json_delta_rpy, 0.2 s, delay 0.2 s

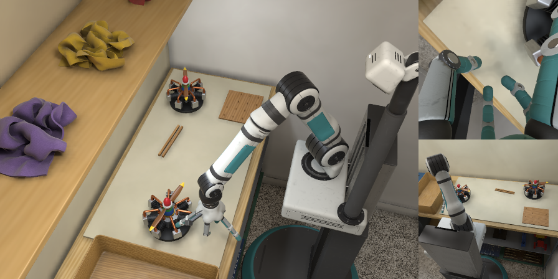R 407 282 101, 1 0 -100, 4 -100 0, 44, tips 0 -30 146, 112 -37 130, 18 24 146, -18 24 146, -113 -37 129. Base. Camera 172 1082 1487, 19 -64 -74, -96 -28 0

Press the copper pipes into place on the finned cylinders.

{"arm": {"position": {"x": -1.5, "y": -1.2, "z": -0.1}, "rotation": {"roll": 0.2, "pitch": 0.1, "yaw": 0.3}, "index": {"index_x": 2.3, "index_y": -0.3, "index_z": -1.4}}}
